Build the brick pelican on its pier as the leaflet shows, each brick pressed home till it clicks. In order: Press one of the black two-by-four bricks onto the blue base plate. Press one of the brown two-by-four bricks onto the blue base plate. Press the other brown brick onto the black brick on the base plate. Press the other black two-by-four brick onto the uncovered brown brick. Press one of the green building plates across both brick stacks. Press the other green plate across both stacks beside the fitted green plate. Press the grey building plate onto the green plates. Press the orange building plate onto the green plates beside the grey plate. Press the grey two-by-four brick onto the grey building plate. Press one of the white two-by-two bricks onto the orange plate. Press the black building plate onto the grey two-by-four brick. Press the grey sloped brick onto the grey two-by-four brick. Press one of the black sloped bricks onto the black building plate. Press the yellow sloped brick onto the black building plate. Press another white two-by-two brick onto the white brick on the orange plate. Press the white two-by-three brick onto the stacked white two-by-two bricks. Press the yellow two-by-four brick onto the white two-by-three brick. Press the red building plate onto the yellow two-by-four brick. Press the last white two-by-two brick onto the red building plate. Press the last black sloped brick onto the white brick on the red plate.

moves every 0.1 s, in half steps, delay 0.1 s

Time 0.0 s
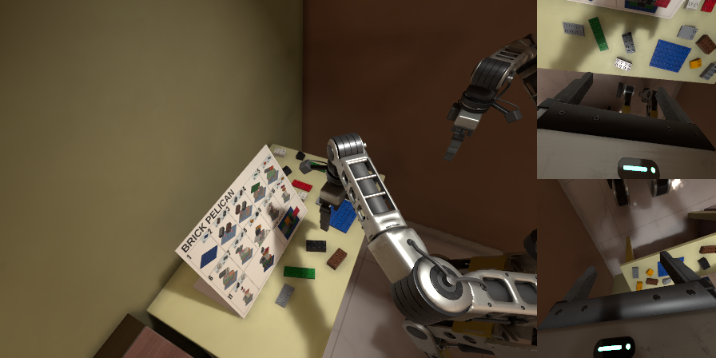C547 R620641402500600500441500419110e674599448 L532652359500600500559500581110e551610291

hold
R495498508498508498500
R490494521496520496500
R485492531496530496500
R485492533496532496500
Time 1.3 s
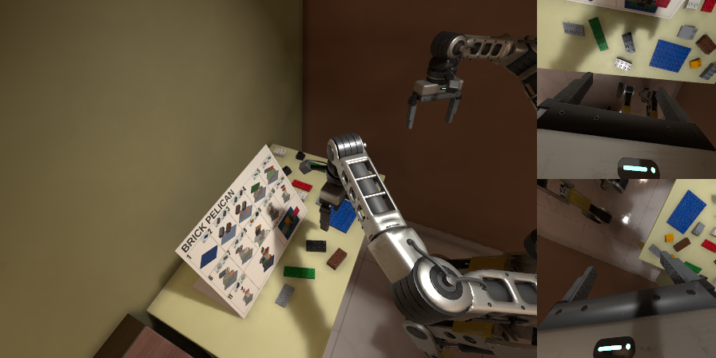C547 R608635423501598480400500493110e675601449 L531652359500600500559500581110e551610291

R470488545486562503500e510500501
R470488545488562503500e510500501
R469488547487564505500e512500501
R467490547487564507500
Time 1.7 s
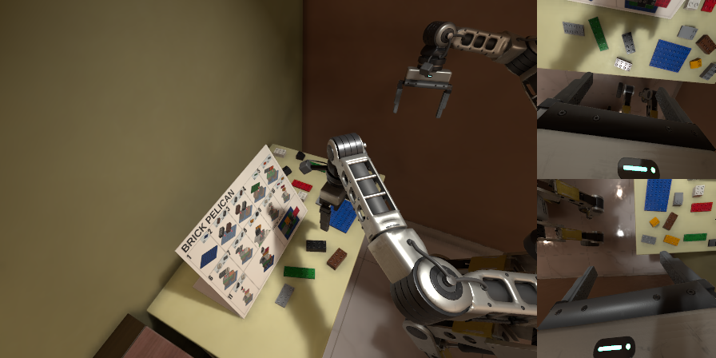C547 R601633433489595472408500538110e677602449 L532652359500600500559500581110e551610291

R467490549489562509500
R467490549491562511500
R467490551491564511500
R469490553491564513500
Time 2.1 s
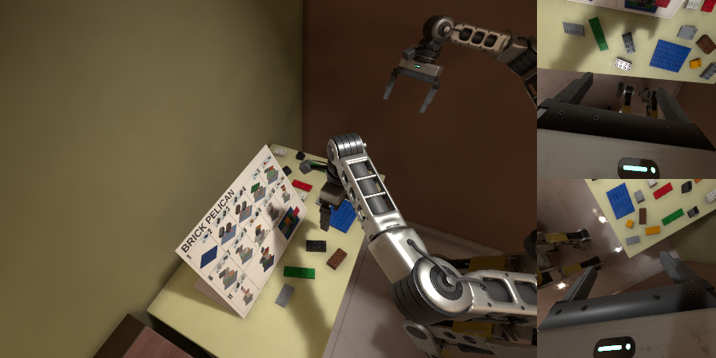C547 R594631444469591474435500576110e679602450 L531652359500600500559500581110e551610291

R467490555493562513500
R466492557495562514500e514492497
R466492559497564514500
R468492561498564516500
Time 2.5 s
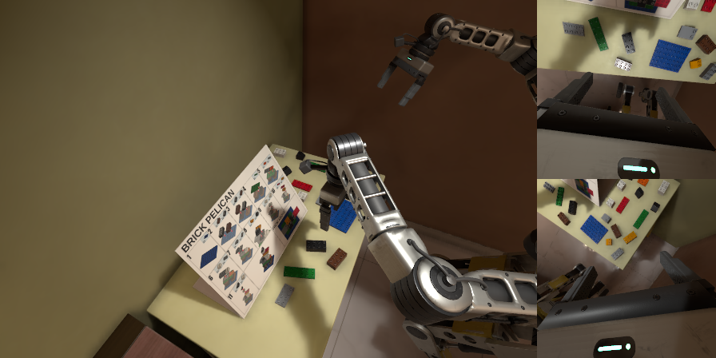C547 R587629456451587488476500597110e682602450 L531652359500600500559500581110e551610291

R468494563500562516500
R468496565503562514500
R470496563503558512500
R472498558503550512500
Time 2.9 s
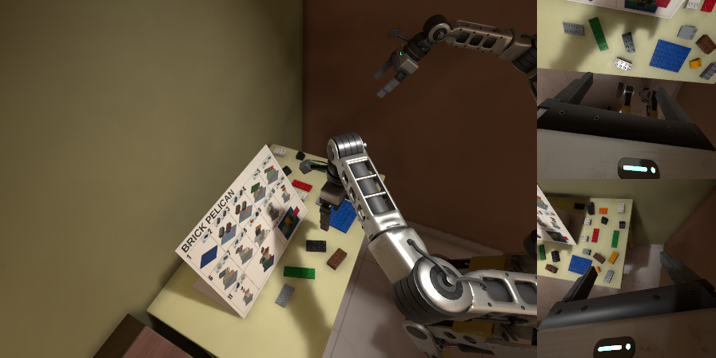C547 R580628469442581513522500598110e682600449 L532652359500600500559500581110e551610291

R480500546503540510500
R485502535503528506500
R492500519502516502500
R497500508
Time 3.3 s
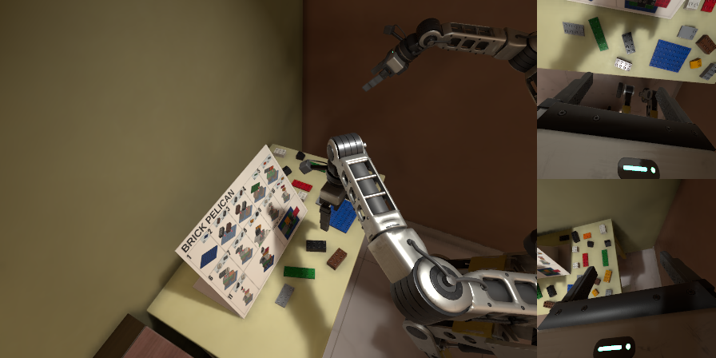C547 R576628478443577530546500589110e678598448 L531652359500600500559500581110e551610291

R500500502500502500500
hold
R500500498500500500460
R503498492500500500460
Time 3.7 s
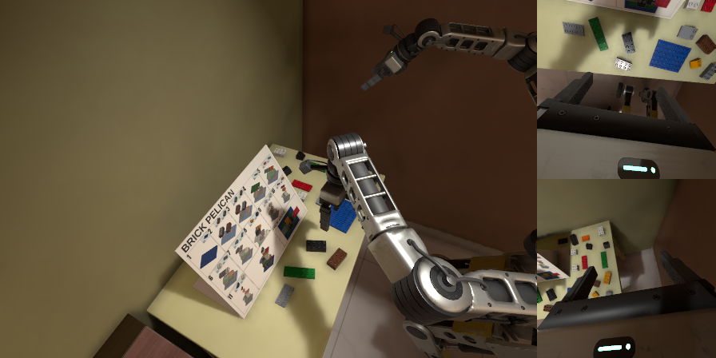C547 R576628479444577530548500588110e677598448 L531652359500600500559500581110e551610291

R506492484500498498460
R512490463498496496482
R518490437497496494500e519478492
R523494424497496492500
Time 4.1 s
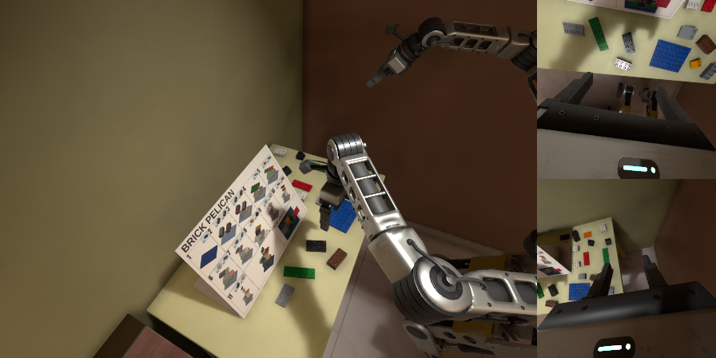C547 R578626473445578529546500589052e678597447 L531652359500600500559500581110e551610291

R521498424495494491500
R518500439
R512500461498498496500
R508500479498498496500
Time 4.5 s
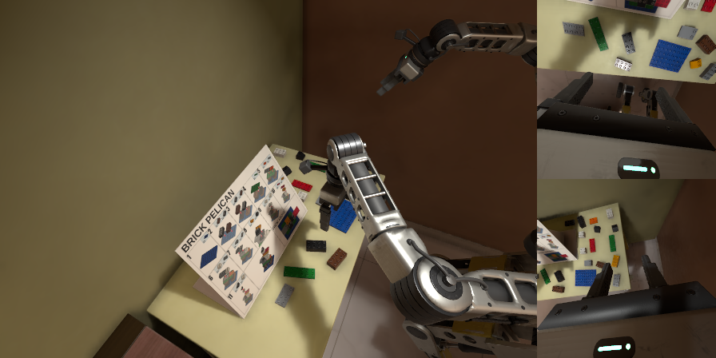C547 R582625459447581526544500590052e682593446 L531652359500600500559500581110e551610291

hold
hold
hold
B500500504
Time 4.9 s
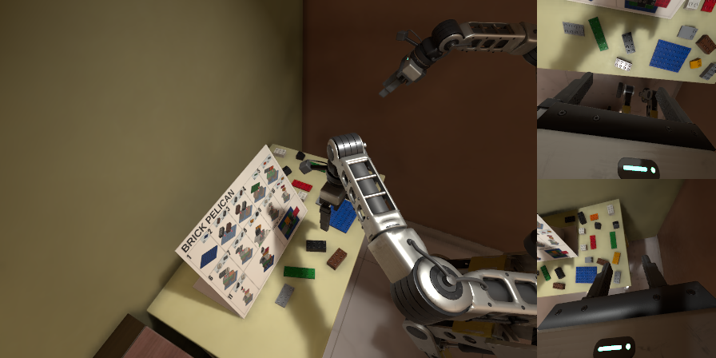C547 R583625457448582525543500590052e682593446 L532652359500600500559500581110e551610291

B500500514
B500500528
R496500498 L498500498 B500500541
B500500553
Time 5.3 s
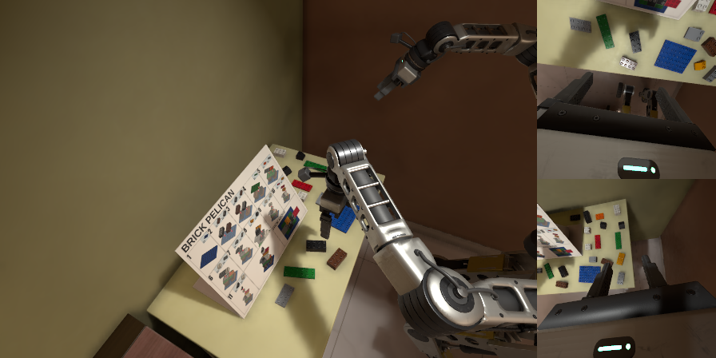C547 R576625452447582522538500593052e678593446 L530652351500600500554500584110e553610286

L500500498 B500500563
R498500498 L500500498 B500500570
L500500498 B500500575
B500500576
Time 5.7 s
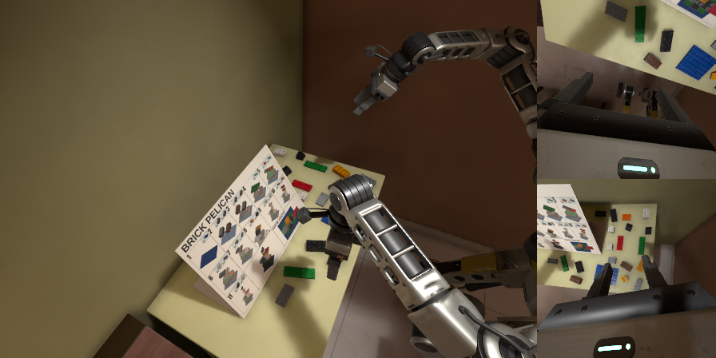C547 R554626433444582511520500598052e656593446 L528652325500600500537500593110e563610267

B500500575
B500500571
B500500564
B500500554
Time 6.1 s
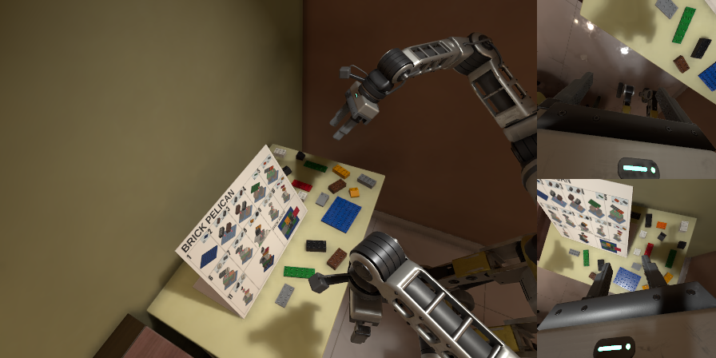C547 R534626406443582499498500600052e631593441 L533652295500600500516500599110e579610245

R502500502 B500500543
L500500502 B500500531
B500500517
R502500504 L500500504 B503500505
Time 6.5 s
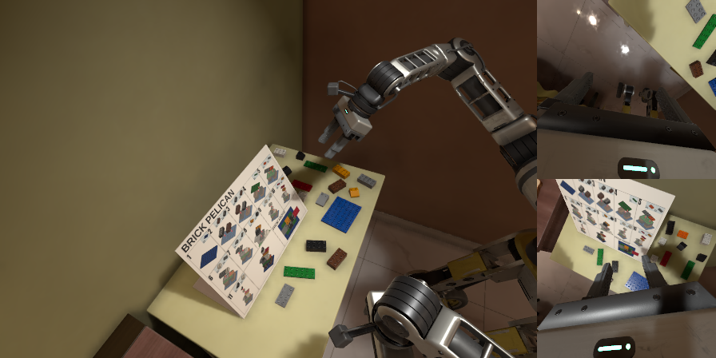C547 R526626390444582492486500599052e616593436 L538652280500600500504500600110e591610235

B512500499
B525500499
R496502500500500500500 B539500500
B550500500
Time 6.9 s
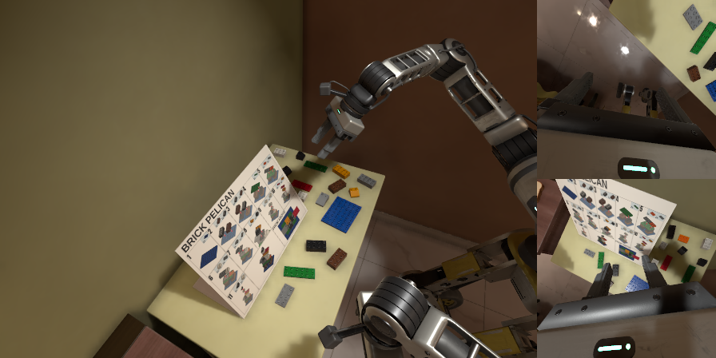C547 R520625391443582492486500599052e611593436 L531652281500600500504500600110e587610234

B558500500
R498502500 B562500500
B564500501
B563500501
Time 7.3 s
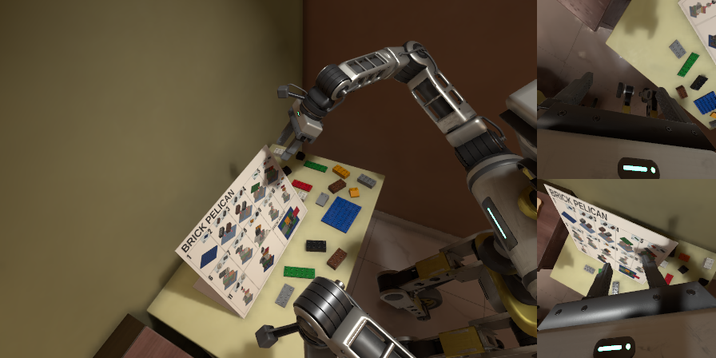C547 R495625392443582492486500599052e588593437 L506652282500600500504500600110e564610235

B560500500
B553500500
B543500500
B531500500
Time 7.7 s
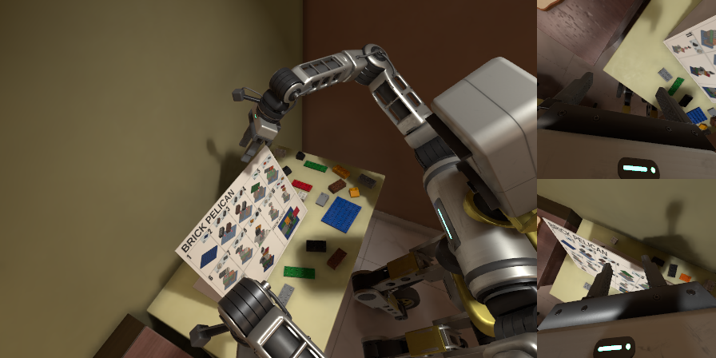C547 R470626393443582492486500599052e562593438 L481653283500600500504500600110e538610236

B518500500
B506500498
B499500488
B498500474
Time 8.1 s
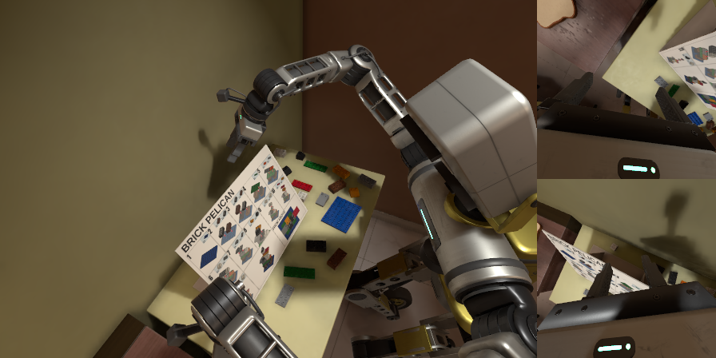C547 R464626394443582492487500599052e553593439 L474653283500600500505500600110e529610237

B500500458
R500502504 L498500504 B501500446
B501500436
B500500430
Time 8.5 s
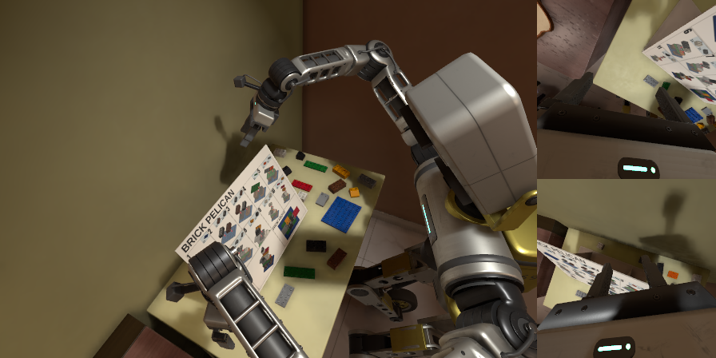C547 R473626412443582500500500600052e565593443 L469652301500600500518500598110e519610246

R502500502 B500500427
L500500500 B500500429
B500500434
B500500442
